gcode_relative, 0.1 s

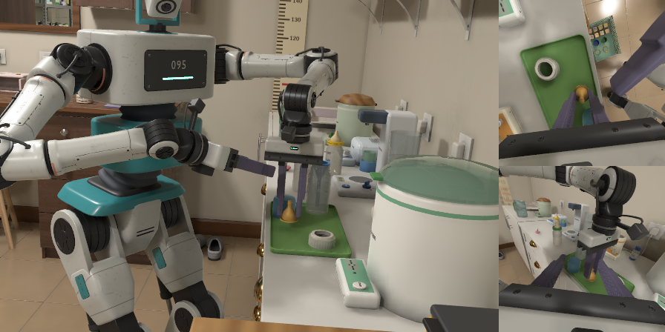R 408 -2 153, 16 93 -32, 99 -17 0, 80. L 465 63 49, 0 0 -100, -85 -53 0, 30. Base. Camera 1126 -909 453, -61 75 -25, 77 64 6

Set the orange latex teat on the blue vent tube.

T2 G91 G1 X-0.4 Y2.6 Z21.8 A0.0 B-0.4 C3.7 S27.1
